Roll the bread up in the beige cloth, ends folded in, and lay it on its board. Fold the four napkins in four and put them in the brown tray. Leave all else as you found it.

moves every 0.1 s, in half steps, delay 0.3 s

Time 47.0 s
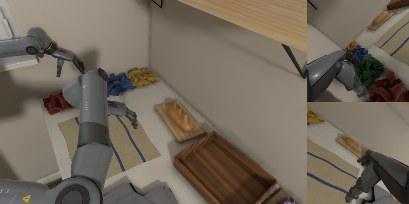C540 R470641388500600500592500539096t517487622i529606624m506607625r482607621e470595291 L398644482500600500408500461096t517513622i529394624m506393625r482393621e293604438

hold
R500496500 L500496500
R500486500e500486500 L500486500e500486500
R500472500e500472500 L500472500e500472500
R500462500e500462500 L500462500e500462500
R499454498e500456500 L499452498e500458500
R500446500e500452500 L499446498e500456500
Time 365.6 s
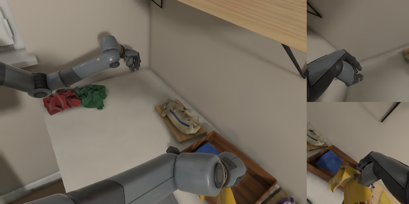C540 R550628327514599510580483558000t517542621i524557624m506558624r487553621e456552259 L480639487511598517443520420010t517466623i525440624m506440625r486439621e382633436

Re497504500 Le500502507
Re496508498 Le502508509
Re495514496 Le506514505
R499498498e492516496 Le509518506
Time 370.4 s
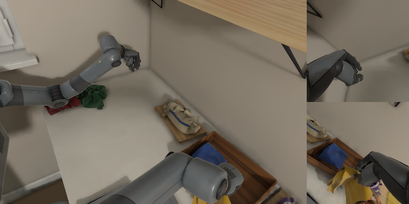C540 R553644330507600505580491559000t517542621i524557624m506558624r487553621e457581262 L480639487511598517443520420010t517466623i525440624m506440625r486439621e393652442

R523508517500500497500
R523508517502500496500
R522510516
R522510516
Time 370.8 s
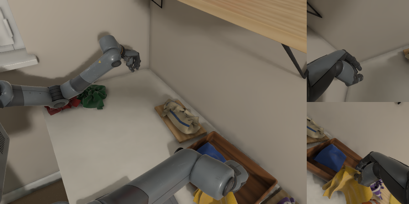C540 R559647334508600506580490559000t517542621i524557624m506558624r487553621e461583270 L480639487511598517443520420010t517466623i525440624m506440625r486439621e393653442

R522510516500500497500
R516506511
hold
hold
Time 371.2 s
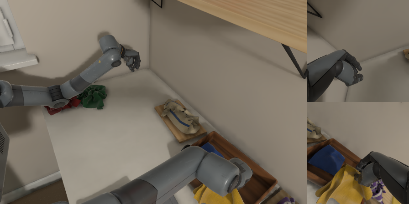C540 R563648337509599507580489559000t517542621i524557624m506558624r487553621e463586274 L480639487511598517443520420010t517466623i525440624m506440625r486439621e393653442

hold
hold
hold
hold
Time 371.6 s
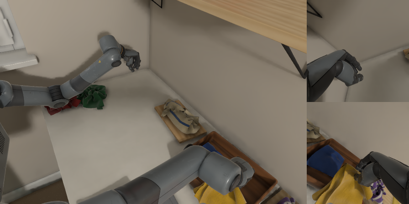C540 R565649338510599507580488559000t517542621i524557624m506558624r487553621e464587276 L480639487511598517443520420010t517466623i525440624m506440625r486439621e393653442

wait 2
R506504508503500498500
R514510515505502496500
R517514519504502495500
R517512519504500495500
R515512519504500495500
R515512516504500495500
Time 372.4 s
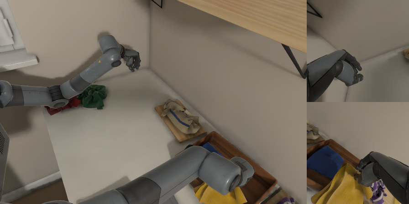C540 R566650340511599509580486558000t517542621i524557624m506558624r487553621e465589277 L480639487511598517443520420010t517466623i525440624m506440625r486439621e393653442

R516514518505500494500
R518516517505500494500
R517518515504500492500
R515518513504500492500
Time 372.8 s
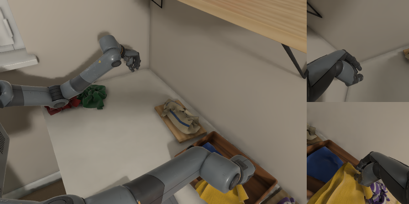C540 R570653344515598511580481558000t517542621i524557624m506558624r487553621e467592281 L480639487511598517443520420010t517466623i525440624m506440625r486439621e393653442

R514518512505500494500e505512519
R516518511505502494500e507512522
R515518513504500492500
R514520512504500492500
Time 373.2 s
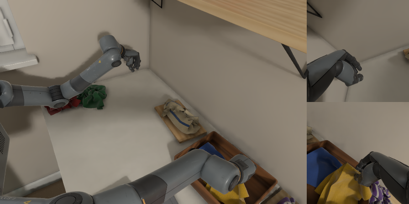C540 R573657347520597515578475557000t517542621i524557624m506558624r487553621e468596285 L480639487511598517443520420010t517466623i525440624m506440625r486439621e393653442

R514522512505500494500
R513522510505500494500
R512524509505500494500
R512522509505500494500
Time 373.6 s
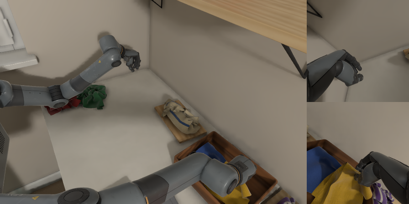C540 R577661350525595518577469556000t517542621i524557624m506557624r487553621e469600289 L480639487511598517443520420010t517466623i525440624m506440625r486439621e393653442

R510526507505500494500
R509526506504502492500
R509526506504502495500
R509526506504500495500
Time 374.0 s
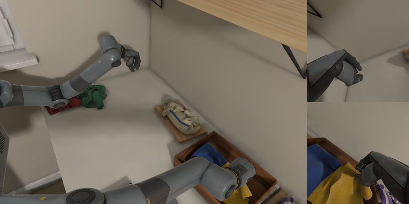C540 R580666353529593522576464555000t517542621i524557624m506557624r487553621e470606291 L480639487511598517443520420010t517466623i525440624m506440625r486439621e393653442

R508530504
R508526504502500496500
R504516502
hold
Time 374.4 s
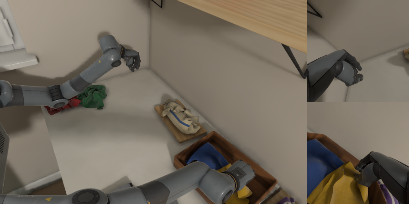C540 R582672354533591524574459553000t517542621i524557624m506557624r487553621e470613294 L480639487511598517443520420010t517466623i525440624m506440625r486439621e393653442

hold
R501500502
R505500504502498499500t501508497i499493498m500497499r500502500
R505500504504498495500t500495501i500503500m500504500r499507500
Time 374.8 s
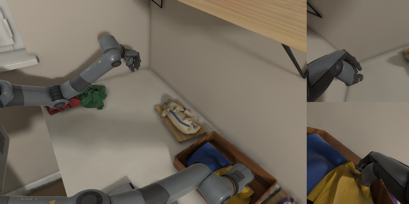C540 R583675355535590525573457553000t517542621i524557624m506557624r487553621e470618297 L480639487511598517443520420010t517466623i525440624m506440625r486439621e393653442

R505500504505500494500t500491502i500504501
R505496504504500492500t500484502i501510501m500510501r499508499
R506496505504500492500t500492502i500504501m500503501r500505500
R505494504507500492500t500492500i501507500m500506500r499509500
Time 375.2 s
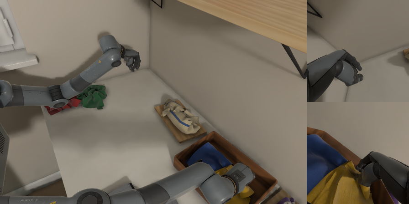C540 R584675356536590527572455553000t517541622i524557624m506558624r487555621e469620298 L480639487511598517443520420010t517466623i525440624m506440625r486439621e393653442

R505494504507500492500t500494500i501505500m500505500r499508500
R505488504505500494500
R502486503505500494500r500503500
R504482502505500494500i500501500
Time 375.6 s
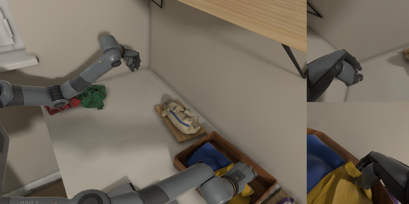C540 R585674357541586530570449551020t517529624i525565625m506565625r486564621e469623298 L480639487511598517443520420010t517466623i525440624m506440625r486439621e393653442

R505476504
R502464503498500501500
R497452502495500504500
R488448494493500510500
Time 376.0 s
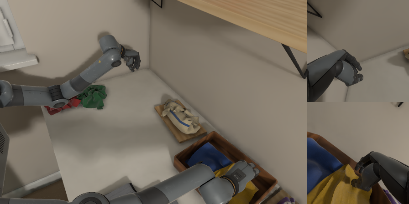C540 R586671357545583533567444549030t517524624i526570625m506570625r485570621e469623297 L480639487511598517443520420010t517466623i525440624m506440625r486439621e393653442

R479450483488500517500
R473448475484500522500e497430467
R468444474482500526500e495442466
R461446475481500527500
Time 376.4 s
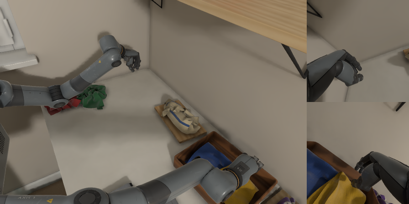C540 R585661357541586530570450551030t517523624i526570625m506570625r485570621e470608294 L480639488511598517443520420010t517466623i525440624m506440625r486439621e393653442

R461452475481500525500
R474472482489500516500
R491490494
hold
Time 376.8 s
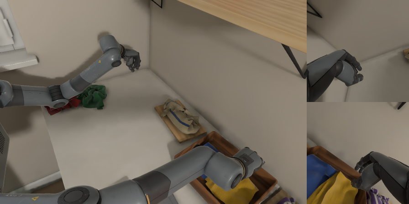C540 R578651351526595519577468556030t517523624i526570625m506570625r485570621e469598288 L480639487511598517443520420010t517466623i525440624m506440625r486439621e393652442

R501502502
hold
hold
R474488499498498501500t500501500i500499500m500499500r500499500
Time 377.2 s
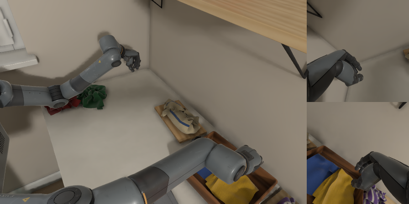C540 R575648349519597514579476557030t517523624i526570625m506570625r485570621e468595286 L480639487511598517443520420010t517466623i525440624m506440625r486439621e393653442

R449478499497498502500t500502500i500498500m500498500r500498500
R438472497497498502500t500505499i500497499
R435476497498498504500t500502500i500497500m500498500
R436478499496498505500t500503499r500498500e474458459
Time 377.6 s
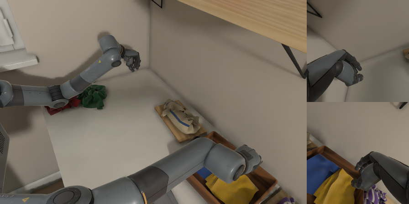C540 R573647349519597514578477558030t517523624i526570625m506570625r485570621e468593284 L480639488511598517443520420010t517466623i525440624m506440625r486439621e393652442

R439478499496498505500t500508498i500495499m500498499r500497500e473460465
R438478502498498504500t500499500i500499500m500499500r500498500
R437480500498498504500t500503499i500497499m500498499r500498500
R436484501498496504500t500497501i500500501m500499500
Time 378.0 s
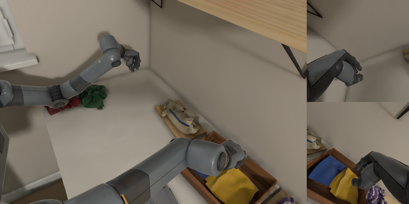C540 R559642348516598512578480559024t517527623i525567625m506567625r486568621e462583274 L480639487511598517443520420010t517466623i525440624m506440625r486439621e393652442

R435490504498494504500t500500501i500499500r500498500
R435494507498494501500t500506499i500497499m500498500
R435496507498494501500t500502501i500498500m500497501r500498500e477488473
R435494507500492503500t500502500i500498500m500499500
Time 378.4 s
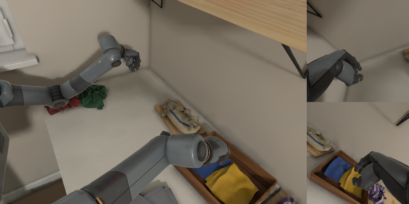C540 R545637348514598510578483561018t517530622i525564624m506566624r486565621e457577266 L480639487511598517443520420010t517466623i525440624m506440625r486439621e393652442

R433494508498492504500t500506498i500495499m500498499r500498500
R435496507498494504500t500499500i500501500m500499500
R435496507498494501500t500504499i500499500m500498500r500498500
R435496507498492501500t500497502i500501501m500499501
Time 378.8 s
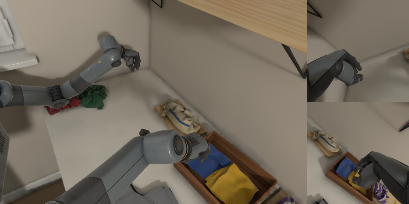C540 R531636350513599510575484565014t517532623i525562624m506563625r486563621e451575259 L480639487511598517443520420010t517466623i525440624m506440625r486439621e393653442

R439496506500494503500t500501500m500499500
R461498505500496503500t501508498i500495499m500497499
Rt500501500i500499500m500499500
Rt500505499i500497499m500498500
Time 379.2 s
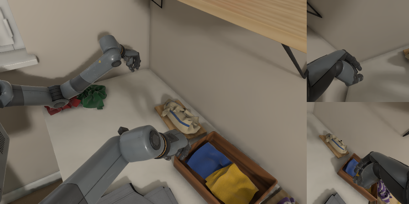C540 R516635351511599509572486568010t517535623i525560624m506562624r486561621e447575253 L480639487511598517443520420010t517466623i525440624m506440625r486439621e393653442

Rt499495502i500503501m500500501
hold
hold
Re500490503 L500500500e499498498
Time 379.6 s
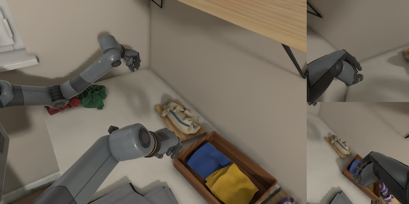C540 R511635352510599509570486570005t517537622i524558624m506560624r486561621e446575251 L480639487511598517443520420010t517466623i525440624m506440625r486439621e393653442

Le496496498
Re503488500 L500502500e493494498
Re504488502 Le493492498
Re504486502 Le492490496
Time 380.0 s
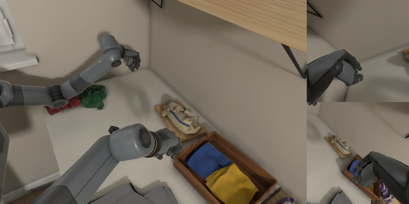C540 R512635352510599509571487570010t517534624i525560625m506560625r486561621e446575252 L480639487511598517443520420010t517466623i525440624m506440625r486439621e393652442

R500502500e506484501 Le492490496
Re507482502 Le491486494
Re507480502 Le489484496
Re507478502 Le488484494
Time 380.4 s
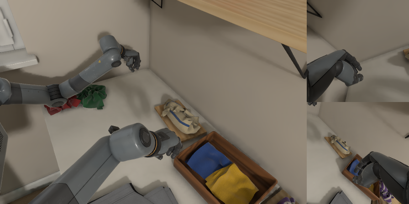C540 R512635352510599509571487570010t517534624i525560625m506560625r486561621e447572252 L480639487511598517443520420010t517466623i525440624m506440625r486439621e391651441

R500502500e510478503 Le488482494
Re510476503 Le485480494
Re510476503 L500502500e485478494
Re510476503 Le487476493
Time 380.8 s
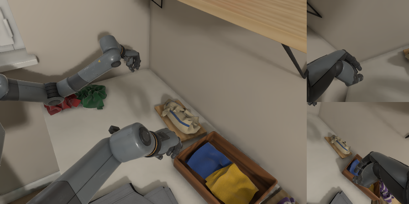C540 R512635352510599509570487570010t517534624i525560625m506560625r486561621e448567253 L480639487511598517443520420010t517466623i525440624m506440625r486439621e389647440

Re512476503 Le487476493
Re512478503 Le487474493
R502500499e512478503 Le487474493
Re512480503 Le487472493
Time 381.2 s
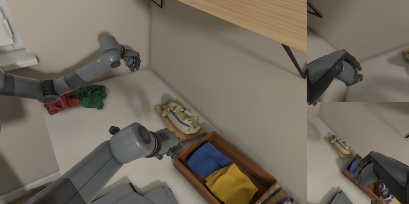C540 R512635352509599509571487570010t517534624i525560625m506560625r486561621e450562253 L480639487511598517443520420010t517466623i525440624m506440625r486439621e386643439

Re512480503 Le487472493
Re511480504 Le487472493
Re511482504 Le490472493
Re511484504 Le490472493
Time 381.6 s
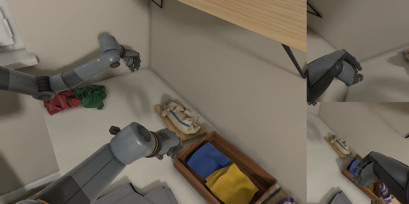C540 R512635352509599509570487570010t517534624i525560625m506560625r486561621e453557254 L480639487511598517443520420010t517466623i525440624m506440625r486439621e383637437

Re511486504 Le490470493
Re511486504 Le490468493
Re511486504 Le490468493
R500500500499500498500e510486503 Le491468492
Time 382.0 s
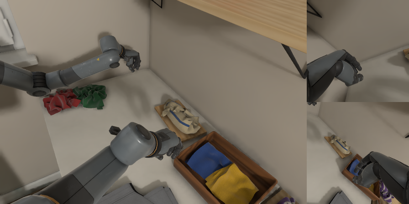C540 R512635352509599510570487570010t517534624i525560625m506560625r486561621e455553255 L480639487511598517443520420010t517466623i525440624m506440625r486439621e381630436

Re508488504 L500500500e492466493
Re508488504 Le492466493
Re508488504 Le492466493
Re507488502 Le494466492
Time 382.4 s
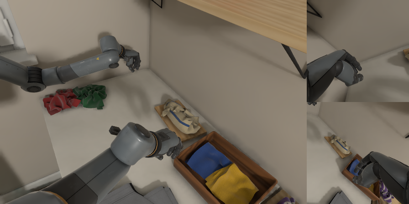C540 R511635352510599509570487570010t517534624i525560625m506560625r486561621e458550256 L480639487511598517443520420010t517466623i525440624m506440625r486439621e378623434

Re505490504 Le495470494
Re504492502 Le498476497
Re503494500 L500498500e498482497
R502498499e501494502 L500498500500498500500e498484497
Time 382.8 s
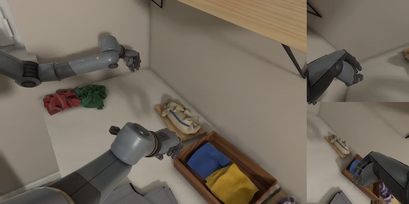C540 R512635352510599509570487570010t517534624i525560625m506560625r486561621e460547257 L480639487511598517443520420010t517466623i525440624m506440625r486439621e377616432

Re501496502 Le499486498
Re500496500 Le499488498
hold
hold
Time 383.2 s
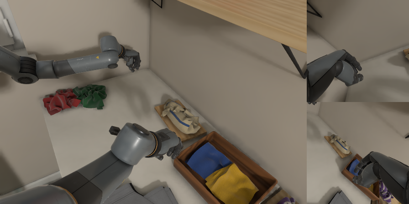C540 R512635352510599509570487570010t517534624i525560625m506560625r486561621e460546258 L480639487511598517443520420010t517466623i525440624m506440625r486439621e376611432

hold
hold
L481508485500504500500t500502500i500498500m500498500r500499500
L463520468498508501500t500503500i500497500m500497500r500497500
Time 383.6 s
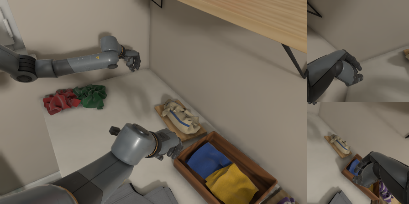C540 R512635352510599509570486570010t517534624i525560625m506560625r486561621e461545258 L480639487511598517443520420010t517466623i525440624m506440625r486439621e376610431

L455526461498508501500t500503500m500497500
L455524461498508501500t500503500i500498500m500497500r500497500
L458526462498508501500t500503500i500498500m500497500r500498500
L459526463497508500500t500503500i500497500r500498500
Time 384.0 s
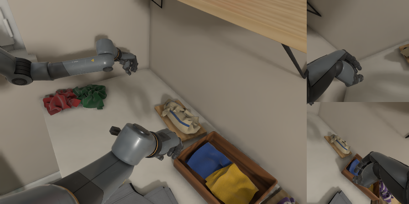C540 R512635352510599509570487570010t517534624i525560625m506560625r486561621e461545258 L475642483511598516440519422014t517468623i525438624m506438625r486438621e371612430

L459526463497508500500t500503500i500497500m500497500r500497500
L456526463498508501500t500503500i500497500r500497500e445504484
L456528466498508501500m500498500
L457530467498508501500
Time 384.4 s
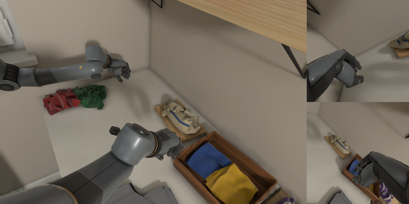C540 R512635352510599509570487570010t517534624i525560625m506560625r486561621e461545258 L466648475512598514436518425021t517472623i525435624m506435625r486435621e360617426

L460534470498508501500
L459536473498508501500
L456538476498508501500
L456538476498508501500
